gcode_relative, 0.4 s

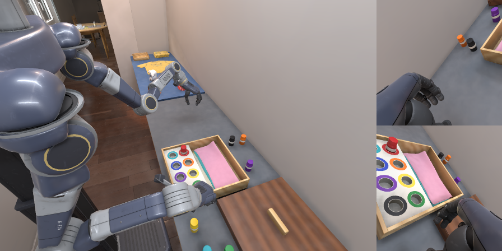R 363 -221 133, 1 0 -100, 88 48 1, 43, tips 15 18 124, 24 76 125, 6 76 125, -10 40 66, -22 39 60. L 587 352 178, 0 0 -100, -90 44 0, 36, tips 15 -22 124, 21 -72 125, 4 -72 125, -13 -72 122, -27 -74 109. Base. Camera 212 -505 750, 29 72 -63, 93 -38 -1

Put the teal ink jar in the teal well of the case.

T1 G91 G1 X-16.5 Y-82.4 Z-11.8 A0.0 B0.1 C-9.1 S43.1
T2 G91 G1 X0.0 Y0.0 Z0.0 A0.0 B0.0 C0.0 S35.9
